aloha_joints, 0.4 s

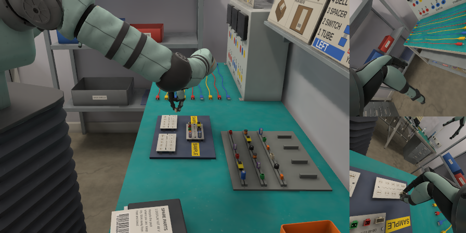R joints 25 52 -22 75 117 -84 -51, 454 -349 71, 0 0 -100, 25 97 0, 1, tips 13 30 105, 14 49 106, 5 37 59. L joints 49 13 -21 96 53 -123 78, 554 82 255, 0 0 -100, -100 0 0, 81, tips 13 10 103, 18 -89 104, 3 -89 105. Torso joints 308. Base. Camera -493 -743 511, 84 35 -42, 38 -92 -2
[0.851, 0.218, -0.375, 1.672, 0.922, -2.143, 1.357, 1.00, 0.013, 0.010, 0.103, 0.018, -0.089, 0.104, 0.003, -0.089, 0.105, 0.433, 0.906, -0.387, 1.302, 2.035, -1.474, -0.897, 0.01, 0.013, 0.030, 0.105, 0.014, 0.049, 0.106, 0.005, 0.037, 0.059, 0.308, 0.000, 0.000, 0.000]

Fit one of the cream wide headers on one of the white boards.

[0.850, 0.217, -0.375, 1.674, 0.923, -2.146, 1.359, 1.00, 0.013, 0.010, 0.103, 0.018, -0.089, 0.104, 0.003, -0.089, 0.105, 0.649, 0.779, -0.513, 1.090, 2.162, -1.806, -1.134, 0.01, 0.013, 0.034, 0.104, 0.014, 0.044, 0.105, 0.005, 0.037, 0.060, 0.308, 0.000, 0.000, 0.000]
